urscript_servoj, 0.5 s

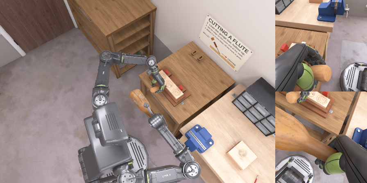R joints 86 16 -75 124 79 -95 98, 294 50 1049, -42 11 -90, 89 21 -40, 0, tips 13 52 118, 20 40 121, 5 35 118, -11 44 118, -27 47 108. L joints 81 70 -87 95 124 -66 -17, 418 265 989, -45 -27 -85, -69 71 14, 22, tips -16 -26 117, 22 -59 122, 5 -67 126, -10 -75 122, -25 -73 109. Torso joints 454. Base. Camera 107 -254 2278, 14 39 -91, 93 -37 -2
servoj([1.4953, 0.2749, -1.3136, 2.1578, 1.3793, -1.6588, 1.7112]) # right
rq_move(255) # right
set_thumb([0.013, 0.052, 0.118]) # right
set_index([0.020, 0.040, 0.121]) # right
set_middle([0.005, 0.035, 0.118]) # right
set_ring([-0.011, 0.044, 0.118]) # right
set_little([-0.027, 0.047, 0.108]) # right
servoj([1.4159, 1.2135, -1.5263, 1.6615, 2.1595, -1.1572, -0.3000]) # left
rq_move(196) # left
set_thumb([-0.016, -0.026, 0.117]) # left
set_index([0.022, -0.059, 0.122]) # left
set_middle([0.005, -0.067, 0.126]) # left
set_ring([-0.010, -0.075, 0.122]) # left
set_little([-0.025, -0.073, 0.109]) # left
set_torso([0.454])
set_base([0.000, 0.000, 0.0000])

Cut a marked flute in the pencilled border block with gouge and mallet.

servoj([1.4808, 0.2835, -1.3461, 2.0881, 1.3207, -1.6465, 1.6969]) # right
set_thumb([0.018, 0.078, 0.103]) # right
set_index([0.017, 0.018, 0.107]) # right
set_ring([-0.011, 0.043, 0.119]) # right
servoj([1.4129, 1.2156, -1.5263, 1.6603, 2.1612, -1.1593, -0.3006]) # left
rq_move(236) # left
set_thumb([0.003, -0.062, 0.107]) # left
set_index([0.020, -0.045, 0.116]) # left
set_middle([0.005, -0.053, 0.120]) # left
set_ring([-0.010, -0.070, 0.121]) # left
set_little([-0.026, -0.068, 0.109]) # left
